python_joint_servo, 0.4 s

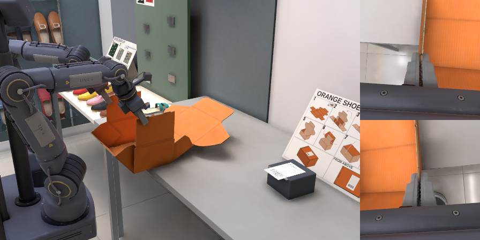R joints 36 -25 47 114 1 57 10, 363 -160 220, 48 11 -87, -2 -99 -14, 2. L joints -21 -6 25 113 -38 72 50, 349 119 216, 49 9 -87, -2 -99 -11, 2. Torso joints 346. Base. Camera -226 -1323 738, 50 78 -37, 84 -54 -1
right.servo_j([0.630, -0.429, 0.821, 1.987, 0.018, 0.989, 0.174])
right.gripper.move(0.002)
left.servo_j([-0.367, -0.096, 0.429, 1.972, -0.663, 1.250, 0.867])
left.gripper.move(0.002)
torso.move(0.346)
base.move(0.000, 0.000, 0.000)

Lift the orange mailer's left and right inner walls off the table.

right.servo_j([0.489, -0.366, 0.294, 2.043, 0.332, 0.982, -0.266])
right.gripper.move(0.000)
left.servo_j([-0.366, -0.090, 0.427, 1.966, -0.656, 1.255, 0.867])
left.gripper.move(0.000)
